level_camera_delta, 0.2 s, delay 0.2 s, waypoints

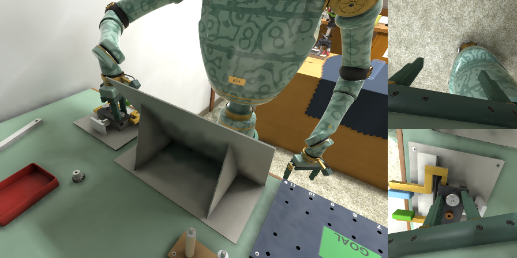R -244 413 607, -1 100 -1, -20 -1 -98, 36. L 492 690 571, 0 100 0, -100 0 -6, 110. Base. Camera 1277, 3 61 79, 100 -4 0

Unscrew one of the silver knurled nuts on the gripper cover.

R500500500500498500464 L500500500 B500500500
